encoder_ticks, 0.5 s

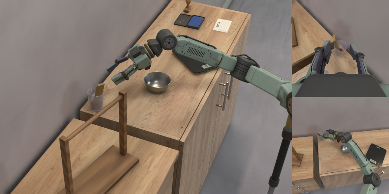R joints 96 75 -61 86 82 -55 -22, 736 -519 162, 87 -12 -47, -5 -99 16, 56. Torso joints 587. Camera 1372 896 1281, -38 -68 -62, -88 47 2
3138,2900,1352,3024,2981,1419,1799,56,587

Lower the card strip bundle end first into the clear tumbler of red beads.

3159,2905,1363,3043,2997,1398,1798,65,587
